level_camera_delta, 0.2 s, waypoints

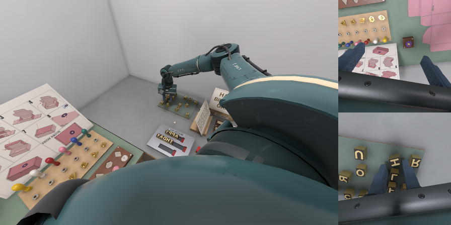R -11 524 563, -1 100 0, -99 -1 13, 30. L -561 191 -31, 0 100 0, -75 0 -66, 110. Base. Head -41 49. Camera 592, 0 76 66, 100 0 0

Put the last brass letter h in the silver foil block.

R500503502501498500500 L500500500 B500500500
